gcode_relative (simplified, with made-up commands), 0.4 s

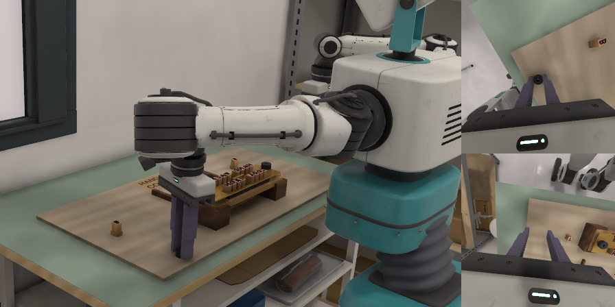R 423 -294 116, 0 0 -100, -8 100 0, 48. L 324 305 25, 0 0 -100, 98 -19 0, 25. Base. Camera -451 1110 615, 61 -73 -32, -75 -66 8

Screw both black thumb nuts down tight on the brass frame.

T1 G91 G1 X-0.1 Y8.3 Z9.0 A0.0 B0.0 C1.9 S47.6
T2 G91 G1 X4.1 Y-6.4 Z10.6 A0.0 B0.0 C0.2 S12.6
